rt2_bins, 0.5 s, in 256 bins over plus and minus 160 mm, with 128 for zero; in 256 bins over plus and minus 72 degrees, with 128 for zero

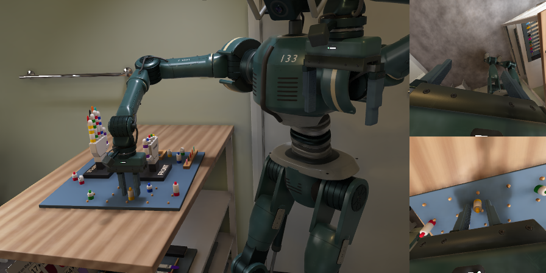R 491 -240 37, 0 0 -100, 71 -71 0, 32. L 352 386 373, 0 0 -100, 0 -100 0, 110. Base. Camera 891 771 552, -53 -78 -32, -81 58 -7

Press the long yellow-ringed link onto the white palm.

0 128 128 128 128 128 128 254 128 128 128 128 128 128 0 128 128 128
